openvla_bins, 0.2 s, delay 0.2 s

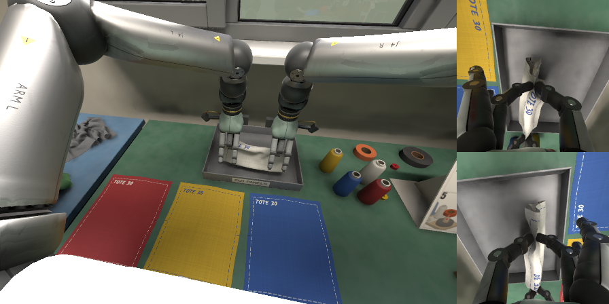R 174 -9 601, 0 66 75, -17 74 -65, 0, tips 0 -7 144, 23 78 145, 0 11 145, -23 77 145. L 10 -30 621, -1 66 75, 16 -74 65, 0, tips 0 12 144, 23 -86 142, 0 -6 144, -23 -78 145. Base. Camera 1372, 0 -66 -75

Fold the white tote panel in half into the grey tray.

129 127 139 128 128 128 0 128 128 128 128 128 128 128 128 128 128 128 128 129 127 139 128 128 128 0 128 128 128 128 128 128 128 128 128 128 128 128 128 128 128
